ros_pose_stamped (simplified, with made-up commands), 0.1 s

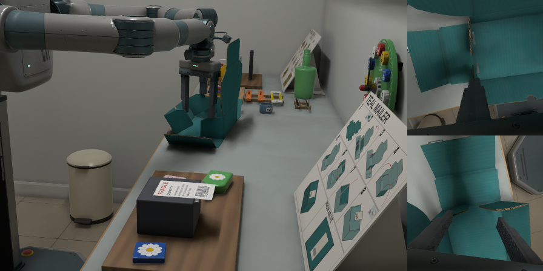R 620 96 926, -1 0 -100, -92 39 0, 89. L 597 334 944, 0 0 -100, -8 -100 0, 0. Base. Camera 869 -1443 1332, -14 94 -30, 99 16 3
right_pose: {position: {x: 0.6196, y: 0.0958, z: 0.9262}, orientation: {x: 0.553, y: -0.833, z: 0.000, w: 0.003}}
right_gripper: {position: 0.0894}
left_pose: {position: {x: 0.5972, y: 0.3337, z: 0.9444}, orientation: {x: 0.999, y: -0.041, z: -0.002, w: 0.000}}
left_gripper: {position: 0.0000}
base: {forward: 0.0000, left: 0.0000, turn_left: 0.000}

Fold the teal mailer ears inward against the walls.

right_pose: {position: {x: 0.6203, y: 0.0961, z: 0.9223}, orientation: {x: 0.553, y: -0.833, z: -0.005, w: 0.008}}
right_gripper: {position: 0.0896}
left_pose: {position: {x: 0.6251, y: 0.3315, z: 0.9279}, orientation: {x: 0.999, y: -0.041, z: -0.001, w: 0.000}}
base: {forward: 0.0001, left: 0.0000, turn_left: 0.000}
